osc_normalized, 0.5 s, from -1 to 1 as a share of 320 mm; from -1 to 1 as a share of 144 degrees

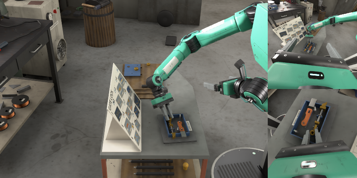R 601 -25 42, -28 61 -74, 90 43 1, 19. L 497 285 449, 25 -89 -37, -97 -26 -4, 110. Base. Camera 996 1310 1152, -13 -82 -56, -99 16 -1

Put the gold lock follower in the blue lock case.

[0.006, 0.014, 0.000, -0.001, 0.002, -0.004, 0.84, -0.001, -0.001, 0.001, 0.000, 0.000, 0.000, -1.00, 0.000, 0.000, 0.000]
